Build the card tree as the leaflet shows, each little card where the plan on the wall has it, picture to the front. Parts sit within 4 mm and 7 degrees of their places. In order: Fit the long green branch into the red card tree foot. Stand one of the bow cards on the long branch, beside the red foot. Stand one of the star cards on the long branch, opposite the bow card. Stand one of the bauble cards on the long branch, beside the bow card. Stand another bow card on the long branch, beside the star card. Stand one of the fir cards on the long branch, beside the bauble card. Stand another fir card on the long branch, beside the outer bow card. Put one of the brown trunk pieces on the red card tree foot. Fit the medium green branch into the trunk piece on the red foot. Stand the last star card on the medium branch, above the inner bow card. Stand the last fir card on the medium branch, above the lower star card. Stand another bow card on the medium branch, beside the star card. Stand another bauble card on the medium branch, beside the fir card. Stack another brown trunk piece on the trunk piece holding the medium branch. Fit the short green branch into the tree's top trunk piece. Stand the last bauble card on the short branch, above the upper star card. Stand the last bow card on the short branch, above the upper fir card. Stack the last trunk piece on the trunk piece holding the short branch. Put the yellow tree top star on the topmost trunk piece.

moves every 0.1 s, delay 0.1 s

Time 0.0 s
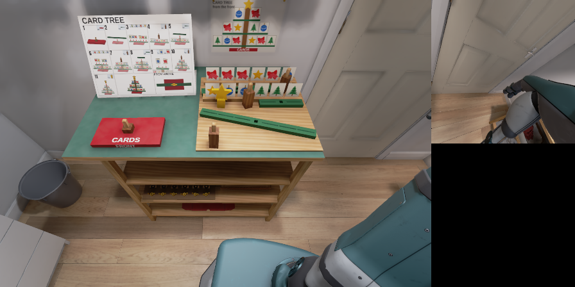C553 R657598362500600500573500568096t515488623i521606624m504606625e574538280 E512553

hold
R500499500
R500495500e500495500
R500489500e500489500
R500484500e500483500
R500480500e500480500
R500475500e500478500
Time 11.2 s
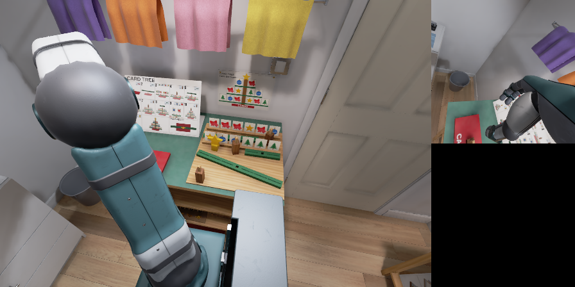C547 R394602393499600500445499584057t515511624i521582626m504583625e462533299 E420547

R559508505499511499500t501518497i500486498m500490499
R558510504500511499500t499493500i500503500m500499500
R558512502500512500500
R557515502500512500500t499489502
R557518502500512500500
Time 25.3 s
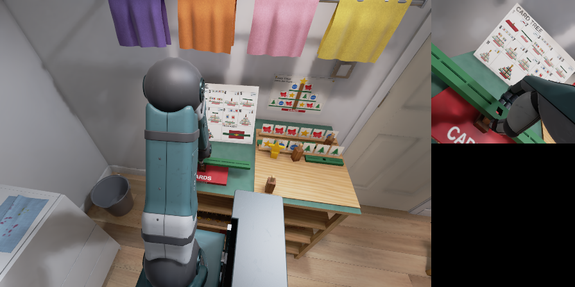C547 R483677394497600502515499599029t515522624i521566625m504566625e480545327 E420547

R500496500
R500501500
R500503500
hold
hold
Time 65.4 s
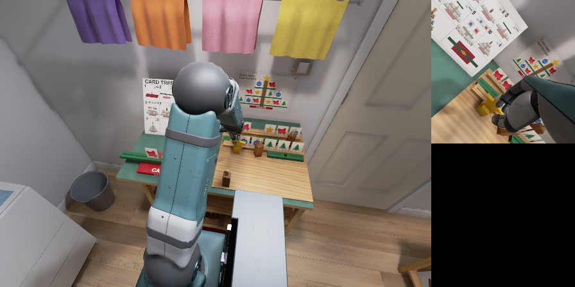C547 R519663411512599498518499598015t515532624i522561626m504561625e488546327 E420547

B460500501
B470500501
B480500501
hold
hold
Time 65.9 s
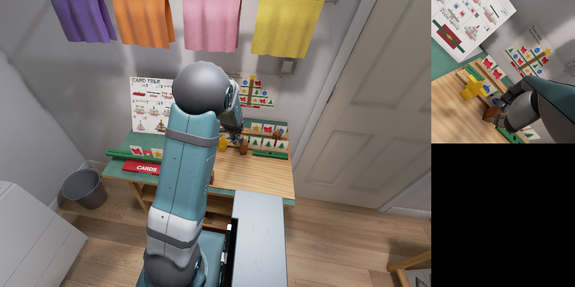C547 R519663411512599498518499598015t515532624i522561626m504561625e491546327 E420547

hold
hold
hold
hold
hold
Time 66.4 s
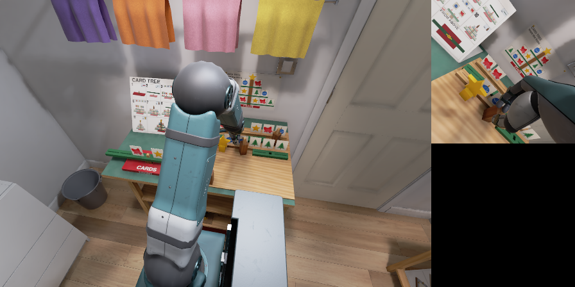C547 R519663411512599498518499598015t515532624i522561626m504561625e491546327 E420547

hold
hold
R504501512t501502500i499498500m500499500
R509503524t501506498i499495498m500498499
R512507534t500501500i500499500m500499500
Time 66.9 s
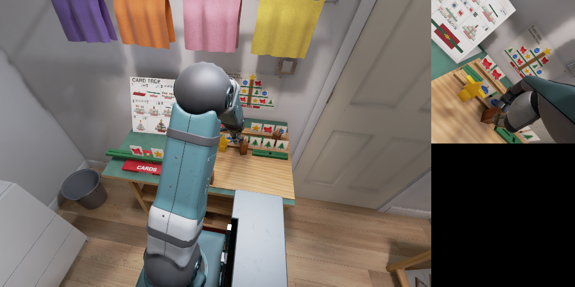C547 R520663413512599498518499598014t515532624i521561626m504561625e492547328 E420547

R514508538i500501500
R513510536500500500500m500501501
R511513530
R507519520
R504522511
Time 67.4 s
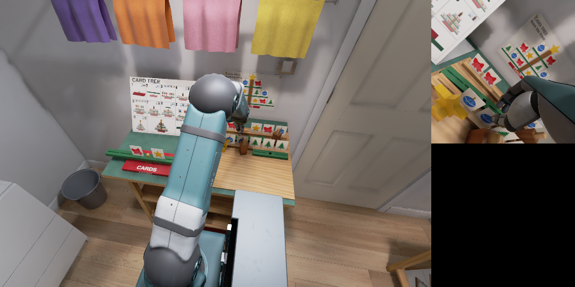C547 R527669432512599497518501598012t515533624i521560625m504561626e496558339 E420547

R501521504
R500518501
R500515499
R500510500
R500506499
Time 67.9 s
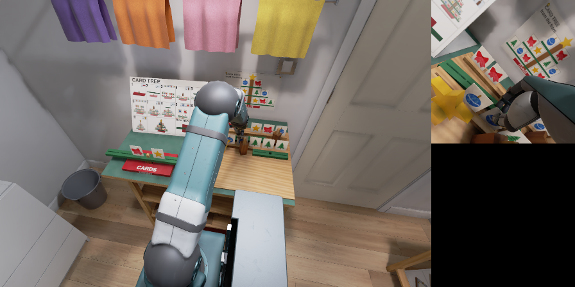C547 R527679433512599498518500598012t515533624i521560625m504561626e498565345 E420547

hold
hold
hold
Rt500504500i500496500m500494499
hold
Rt500504500i500495500m500494500
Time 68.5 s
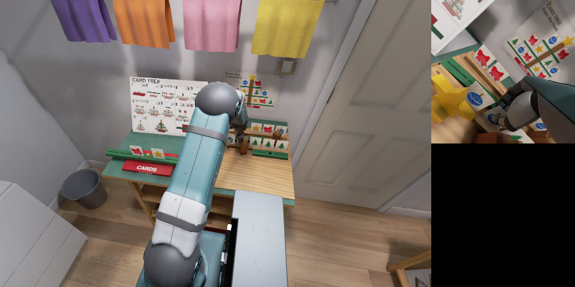C547 R527680433512599498518500598009t515535624i521559625m504558625e498566345 E420547

Rt500504500i500495500m500495500
Ri500495500m500495500
Rt500504500i500495500
R500495500t500501499i500498499m500499499
R500485500t501508497i500496497m500498498
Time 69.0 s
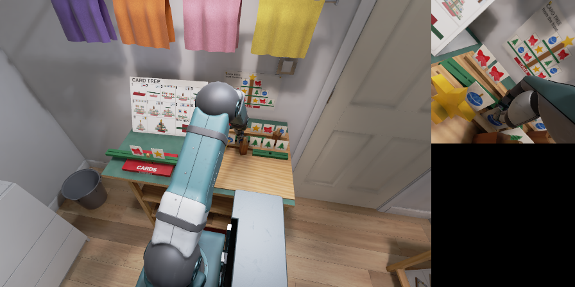C547 R527680433512599498518500598000t515538625i521552626m504552626e498566345 E420547

R499474500t501513495i499493496m501496498
R498464500t502515495i499492497m501496498
R494460501501499500500i499492497
R488461502503498499500t501513495i500491496m500495497
R483469502504498499500
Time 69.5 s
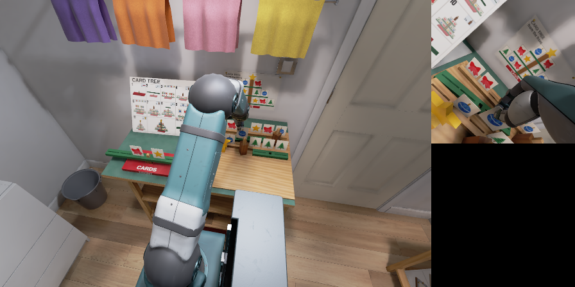C547 R526664434512599499517498598000t515541624i521552625m505552625e496559340 E420547

R482480502504498499500
R487490501503498500500
R493496501
hold
hold
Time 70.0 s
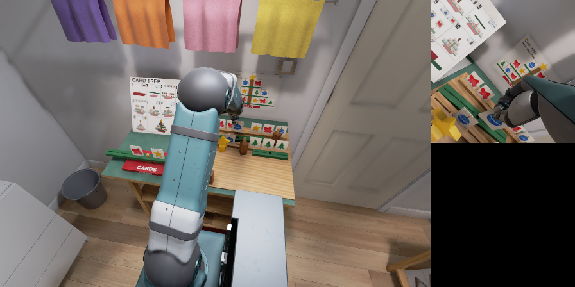C547 R520656435513599505514493599000t515541624i522551624m504552625e492553335 E420547

hold
B502500500
B508500500
B516500500
B525500499
B533500499
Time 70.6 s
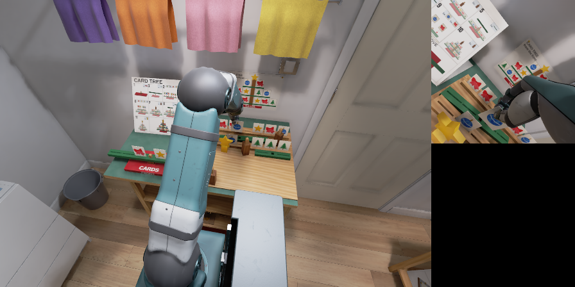C547 R519656435513599505514493599000t515541624i522551624m504552625e492553335 E420547

B541500498
B549500498
B556500498
B561500499
B565500498
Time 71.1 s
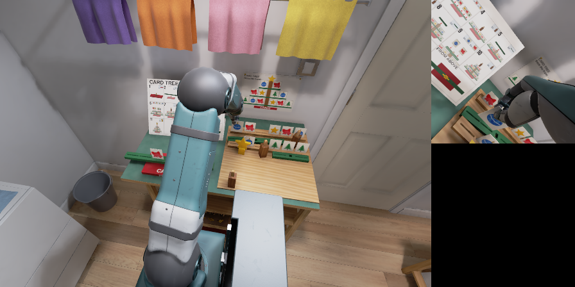C547 R519656435513599505514493599000t515541624i522551624m504552625e495553335 E420547

B569500498
B571500498
B573500498
B573500498
B572500498
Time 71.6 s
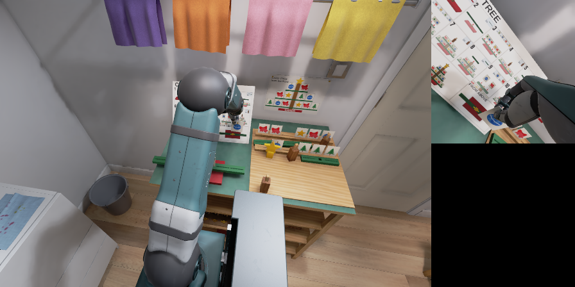C547 R519656435513599505514493599000t515541624i522551624m504552625e492553335 E420547

B571500498
B568500498
B564500498
B559500498
B553500498
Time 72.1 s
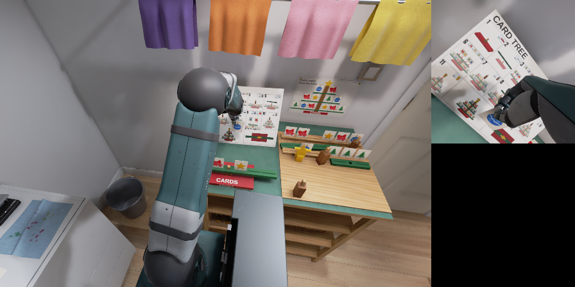C547 R520656435513599505514493599000t515541624i522551624m504552625e495553334 E420547

B547500499
B539500499
Rt502513495i498492497 B531500499
B522500499
B514500500
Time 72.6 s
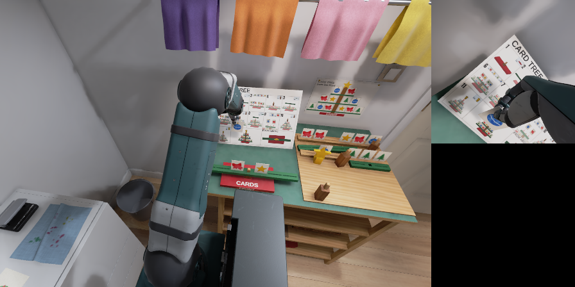C547 R520656435513599505514493599000t516541624i521552625m504552625e493553335 E420547

hold
hold
hold
hold
hold
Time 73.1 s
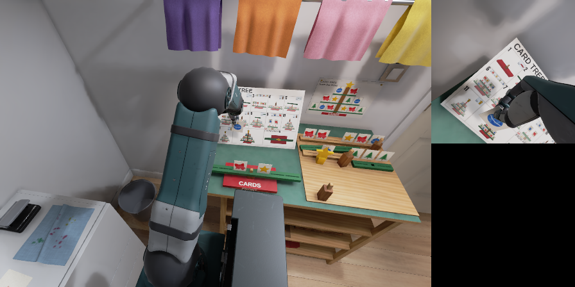C547 R519656435513599505514493599000t516541624i520552625m504552624e491553335 E420547

hold
hold
R495502487
R490504472499499500500
R486506458
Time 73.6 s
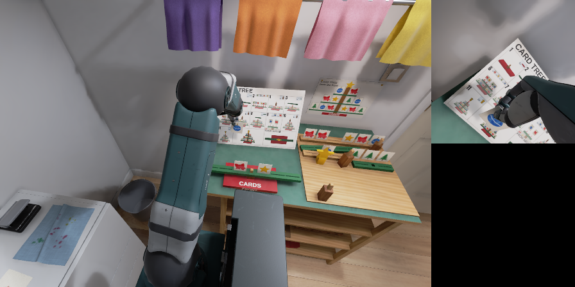C547 R518657431513599505514493599000t516541624i520552625m504552624e491552334 E420547

R484508451498498499500
R482509448
R482508448497498500500
R483508450497498500500
R484509454
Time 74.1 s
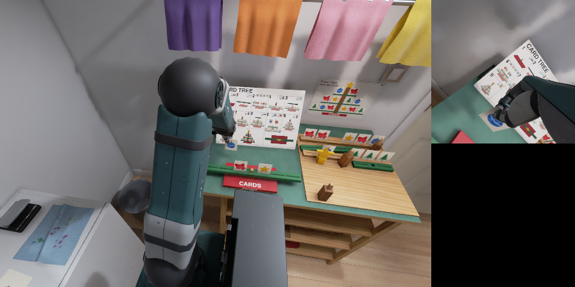C547 R511660408514599503511495599000t516541624i520552625m504552624e487543322 E420547

R486509461498498500500
R489508469
R494509481
R497511491499500500500
R499510497
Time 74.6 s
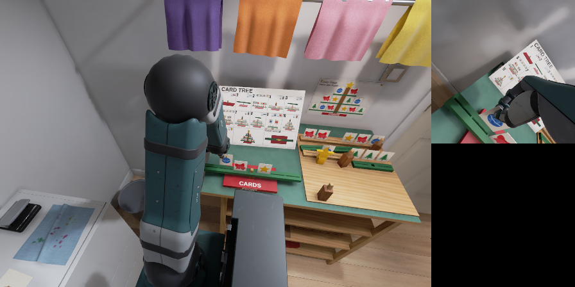C547 R504665390515599501509497600000t516541624i520552625m504552624e485538315 E420547

R500507500
R500503500
hold
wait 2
R500501500
R500503500500499499500
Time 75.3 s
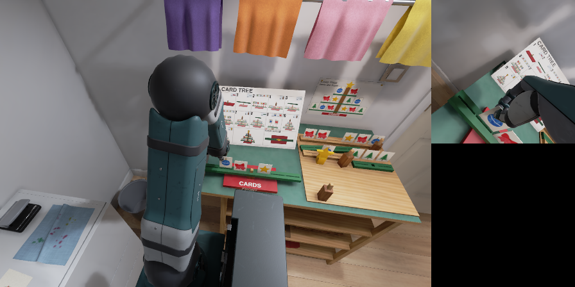C547 R504668389515599501509498600000t516541624i520552625m504552624e485540317 E420547

R500503499
R500503499
R500504500
R500505500
R500505500
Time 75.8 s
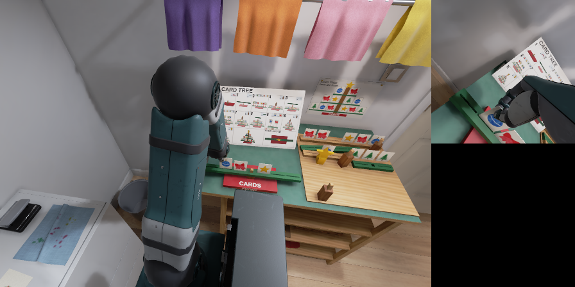C547 R504670389516599501508498600000t516541624i520552625m504552624e486540318 E420547

R500506500t501513495
R500506500
R500504500
hold
hold
